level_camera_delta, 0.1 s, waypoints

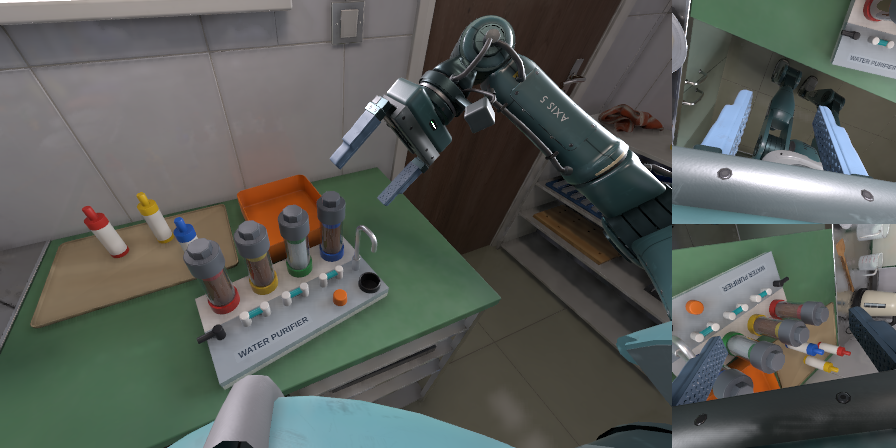R 43 227 335, -66 67 -34, -61 -74 -29, 110. L -336 158 111, 0 100 1, 85 -1 52, 56. Base. Camera 1361, 0 68 73, 100 0 0

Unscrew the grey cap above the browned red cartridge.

R428517499493506473500 L500500500500500500500 B500500500
